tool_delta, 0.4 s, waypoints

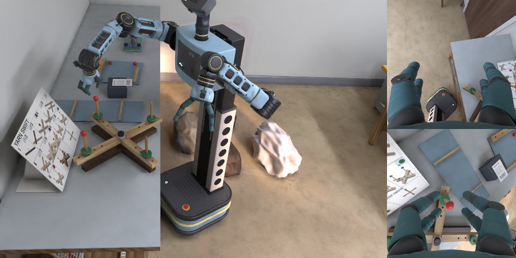R -422 930 1469, -15 90 41, 53 -27 80, 39, tips 19 -28 131, 19 28 131, -19 28 131, -19 -28 131. L 59 766 1024, -21 88 -42, -98 -16 15, 112, tips 19 66 131, 19 -66 131, -19 -66 131, -19 66 131. Base. Camera 1196, 5 61 79, 100 -7 0

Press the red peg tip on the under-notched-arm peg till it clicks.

R507510504502499499500t500500500i500500500m500500500r500499500 L490504487501501501500 B502505500
